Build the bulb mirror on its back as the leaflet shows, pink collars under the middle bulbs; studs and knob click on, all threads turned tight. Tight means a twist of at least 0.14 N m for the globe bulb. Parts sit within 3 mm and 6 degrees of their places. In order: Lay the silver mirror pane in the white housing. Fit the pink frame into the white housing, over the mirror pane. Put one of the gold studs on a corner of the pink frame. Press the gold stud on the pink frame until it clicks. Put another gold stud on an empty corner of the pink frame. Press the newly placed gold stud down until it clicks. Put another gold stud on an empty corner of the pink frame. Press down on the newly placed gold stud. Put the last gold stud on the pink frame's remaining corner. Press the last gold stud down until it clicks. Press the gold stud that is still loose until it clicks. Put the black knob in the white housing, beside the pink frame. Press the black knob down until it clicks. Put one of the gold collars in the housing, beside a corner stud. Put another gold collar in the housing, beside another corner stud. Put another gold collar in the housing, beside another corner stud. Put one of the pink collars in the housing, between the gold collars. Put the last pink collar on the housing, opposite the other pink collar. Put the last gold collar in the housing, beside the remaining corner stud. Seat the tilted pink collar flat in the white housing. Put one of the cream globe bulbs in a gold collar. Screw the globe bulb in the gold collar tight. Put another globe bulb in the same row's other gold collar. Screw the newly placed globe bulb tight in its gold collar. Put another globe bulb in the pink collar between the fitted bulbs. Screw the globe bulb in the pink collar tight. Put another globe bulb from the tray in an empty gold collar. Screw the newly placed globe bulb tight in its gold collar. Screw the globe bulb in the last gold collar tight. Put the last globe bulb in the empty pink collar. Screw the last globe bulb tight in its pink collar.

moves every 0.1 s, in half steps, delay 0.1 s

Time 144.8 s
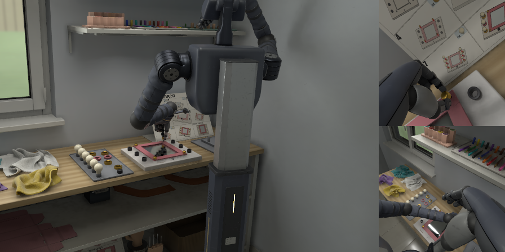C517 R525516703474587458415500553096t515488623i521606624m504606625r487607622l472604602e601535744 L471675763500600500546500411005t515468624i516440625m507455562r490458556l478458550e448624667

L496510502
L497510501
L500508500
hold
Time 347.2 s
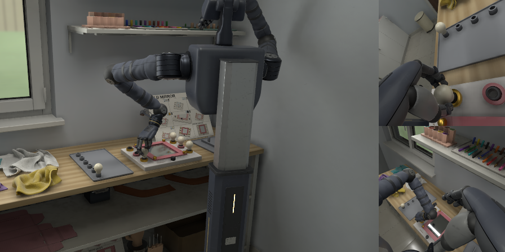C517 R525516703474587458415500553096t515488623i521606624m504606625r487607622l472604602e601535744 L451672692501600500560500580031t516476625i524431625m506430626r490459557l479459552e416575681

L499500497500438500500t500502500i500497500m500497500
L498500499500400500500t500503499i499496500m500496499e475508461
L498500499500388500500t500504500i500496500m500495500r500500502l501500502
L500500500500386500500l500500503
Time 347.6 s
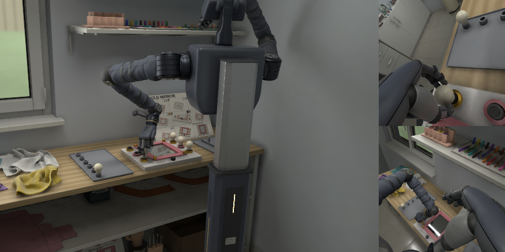C517 R525516703474587458415500553096t515488623i521606624m504606625r487607622l472604602e601535744 L451672692500600500516500599038t516480624i524427625m506427626r490460558l478460553e413576677

L500500500500386500500i500499500m500499500r500499505l500501503e465500434
L500500500501386498500r500500504l500500502
L500500500501386498500r500501503l500500502
L498500499500386500500r500500502e468488415
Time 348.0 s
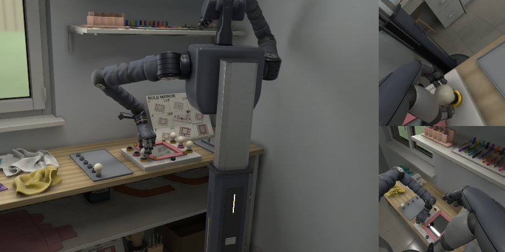C517 R525516703474587458415500553096t515488623i521606624m504606625r487607622l472604602e601535744 L451672692500600500435500576042t515482625i524425625m506425626r491460563l478460556e406577663

L498500499502388501500r500500502l500500502
L500498500503388499500t500494500i500505500m500506500r499499502l501501503
L501498498503386499500e483478412
L501498498501406498500t500494500i500505500m500505500r500500501
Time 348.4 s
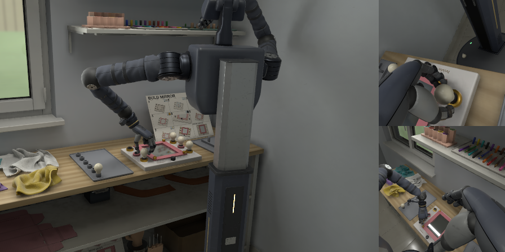C517 R525516703474587458415500553096t515488623i521606624m504606625r487607622l472604602e601535744 L450672692500600500400500501037t515480625i524428625m506428626r490460565l479461559e400574644

L500498500501444498500t500496499i500501500m500502499
L500500500500474500500t501488497i499505499m500506498r500500498l500499498
Lt502479494i498510498m500511496r500500497l501500497
Lt502479494i498510497m500511496r500500497l501500497
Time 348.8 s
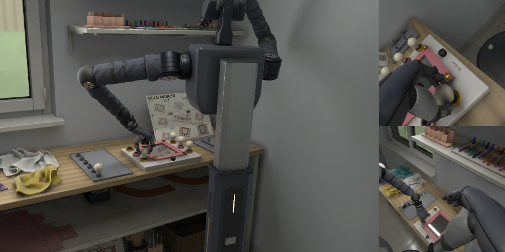C517 R525516703474587458415500553096t515488623i521606624m504606625r487607622l472604602e601535744 L450672692500600499407500464030t515475624i524430625m506430625r490460565l479461559e399571635

Lt502479494i499512497m500512496r500500497l501500497
Lt501480494i499511497r500500497
L500498500502524501500t501482495i499510498m500511497r500500497l500500498
L500498500500570500500t501483495i498509498m500510497r500500497l500500498
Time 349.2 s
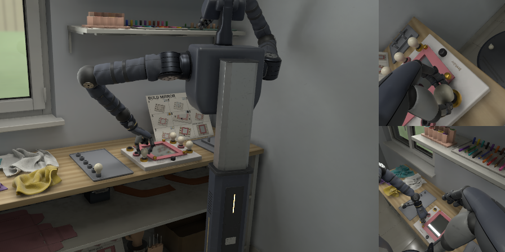C517 R525516703474587458415500553096t515488623i521606624m504606625r487607622l472604602e601535744 L450672692500600500406500466029t516475624i524431625m506431625r490460561l479461555e399571635

L500500500500602500500t501484496i499508498m500509497l500500498e510516572
L502500501500612500500t501486496m500508497r500499497l500499498
L502498501500614500500t500487497i499507499
L500498500499614502500i499506499m500507498l500499499e528512592
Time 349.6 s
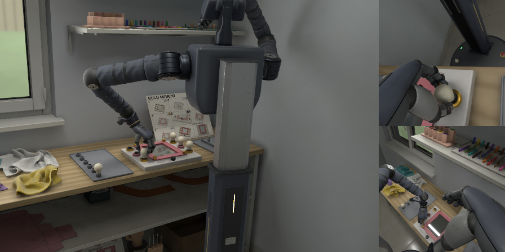C517 R524516703474587458415500553096t515488623i521606624m504606625r487607622l472604602e601535744 L450672692500600501408500540029t516475624i524431625m506431625r490460558l479460553e401575648

L500498500499612502500r499499499l500499499
L500500500499612502500t500487497m500506498e534502582
L501500498499612502500t500489498i499505499r500499499l500499499
L501498498499612502500r500498499
